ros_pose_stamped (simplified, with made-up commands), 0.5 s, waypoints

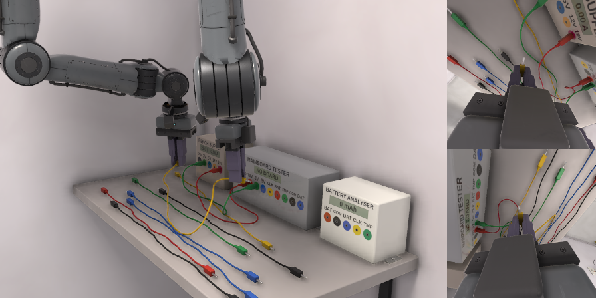R 316 -97 124, 2 -9 -100, -98 -22 0, 10. L 388 157 100, 9 3 -100, 39 -92 1, 10. Base. Camera -576 -779 476, 75 61 -25, 63 -78 1
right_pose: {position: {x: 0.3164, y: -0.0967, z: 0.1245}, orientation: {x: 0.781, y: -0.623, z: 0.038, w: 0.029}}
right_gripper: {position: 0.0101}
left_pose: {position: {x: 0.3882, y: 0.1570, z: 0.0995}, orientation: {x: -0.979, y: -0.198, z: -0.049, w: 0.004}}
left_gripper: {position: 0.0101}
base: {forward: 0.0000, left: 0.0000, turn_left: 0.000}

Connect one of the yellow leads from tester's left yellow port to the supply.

right_pose: {position: {x: 0.3760, y: -0.0036, z: 0.1223}, orientation: {x: 0.938, y: -0.344, z: 0.048, w: 0.013}}
right_gripper: {position: 0.0000}
left_pose: {position: {x: 0.4316, y: 0.1538, z: 0.0923}, orientation: {x: -0.997, y: 0.054, z: -0.048, w: -0.013}}
left_gripper: {position: 0.0001}
base: {forward: -0.0002, left: 0.0001, turn_left: 0.000}
